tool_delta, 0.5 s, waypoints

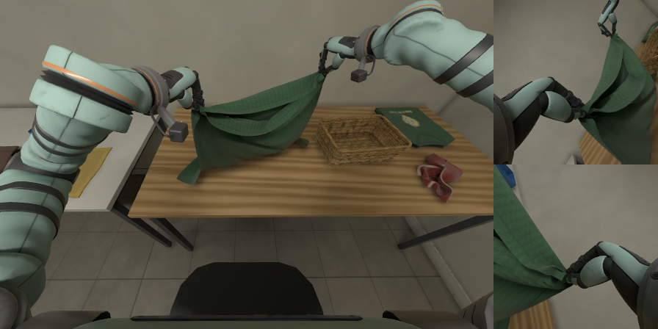R 218 198 512, -5 87 50, -57 -43 70, 0, tips 11 30 105, 18 41 105, 4 43 106. L -106 199 332, 9 86 50, -34 49 -80, 0, tips 11 -32 105, 18 -41 105, 4 -40 105. Base. Head 0 48. Camera 649, 0 78 63, 100 0 0

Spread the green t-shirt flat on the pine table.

R503502499500500500500t507538478i497476486m500486492 L497501499t506463479i496523486m501512493 B500471523
